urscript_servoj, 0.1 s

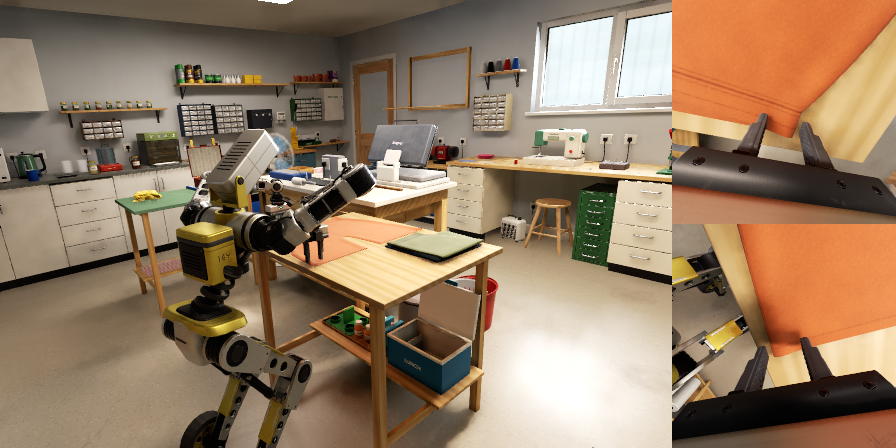R joints 137 43 -127 139 -67 66 7, 278 -155 29, -1 0 -100, 96 -29 -1, 46. L joints 116 42 -120 87 110 -80 -65, 498 245 30, 0 0 -100, -97 23 0, 45. Torso joints 234. Base. Camera -761 -1074 549, 76 59 -27, 60 -80 -5
servoj([2.3975, 0.7461, -2.2113, 2.4199, -1.1662, 1.1551, 0.1170]) # right
rq_move(149) # right
servoj([2.0246, 0.7294, -2.0862, 1.5207, 1.9190, -1.4008, -1.1331]) # left
rq_move(151) # left
set_torso([0.234])
set_base([0.000, 0.000, 0.0000])

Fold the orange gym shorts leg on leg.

servoj([2.3588, 0.7392, -2.2165, 2.4268, -1.2144, 1.1374, 0.1450]) # right
servoj([2.0052, 0.7350, -2.0925, 1.5352, 1.8979, -1.3706, -1.1305]) # left
set_torso([0.235])
set_base([0.000, 0.000, -0.0001])
